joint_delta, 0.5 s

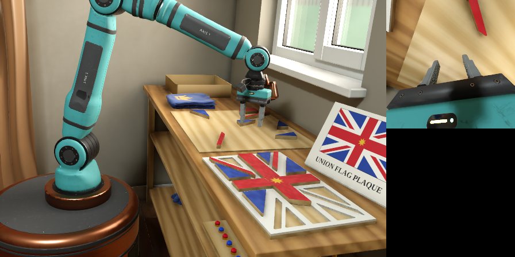R joints 47 9 104 -1 67 -71, 513 -488 820, -1 -1 -100, -41 91 0, 56. Camera -480 -1409 1202, 59 75 -30, 79 -61 5

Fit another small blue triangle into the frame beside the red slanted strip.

R388482528506489740500
